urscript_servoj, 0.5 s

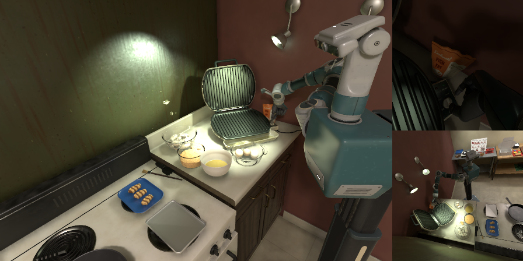R joints 64 133 -100 97 73 -56 107, 45 -711 82, 20 6 -98, -60 -78 -17, 11, tips 16 28 124, 15 65 125, 6 43 72, -10 40 64, -21 39 58. Torso joints 768. Base. Camera 394 557 714, 11 -87 -49, -99 -9 -7
servoj([1.1144, 2.3181, -1.7473, 1.6970, 1.2703, -0.9782, 1.8705])
rq_move(227)
set_thumb([0.016, 0.028, 0.124])
set_index([0.015, 0.065, 0.125])
set_middle([0.006, 0.043, 0.072])
set_ring([-0.010, 0.040, 0.064])
set_little([-0.021, 0.039, 0.058])
set_torso([0.768])
set_base([0.000, 0.000, 0.0000])

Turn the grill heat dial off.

servoj([1.1003, 2.3592, -1.6913, 1.6961, 1.3252, -1.0021, 1.8060])
rq_move(229)
set_thumb([0.016, 0.029, 0.124])
set_index([0.015, 0.064, 0.125])
set_middle([0.006, 0.043, 0.074])
set_ring([-0.010, 0.041, 0.066])
set_little([-0.021, 0.040, 0.059])
set_base([0.000, 0.000, -0.0003])
